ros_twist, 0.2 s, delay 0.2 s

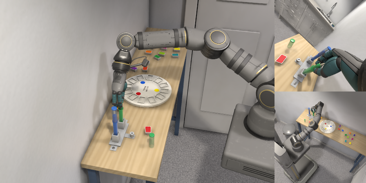R 559 173 126, 0 0 -100, -7 100 0, 10, tips 13 28 104, 20 50 105, 5 50 105. Base. Camera 165 925 837, 31 -72 -61, -92 -39 -1

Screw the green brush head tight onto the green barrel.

twist: {linear: {x: -0.002, y: 0.002, z: 0.001}, angular: {x: -0.01, y: 0.01, z: -2.04}}
gripper: {position: 0.000}
thumb: {thumb_x: 0.000, thumb_y: 0.000, thumb_z: 0.000}
index: {index_x: -0.002, index_y: -0.006, index_z: -0.003}
middle: {middle_x: 0.000, middle_y: 0.000, middle_z: 0.000}
cmd_vel: {linear: {x: 0.000, y: 0.000}, angular: {z: 0.00}}
